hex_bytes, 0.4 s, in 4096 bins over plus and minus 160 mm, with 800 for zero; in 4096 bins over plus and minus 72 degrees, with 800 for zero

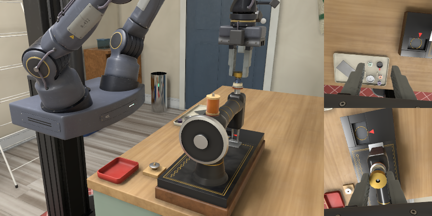R 207 162 776, -1 100 0, 82 1 -57, 26. L 276 126 997, 1 100 0, -49 0 -87, 42. Base. Camera 434, 0 32 95, 100 1 0

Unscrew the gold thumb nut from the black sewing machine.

7F77FD7FF7FE7F6248D9C8008008008008008009D5800800800
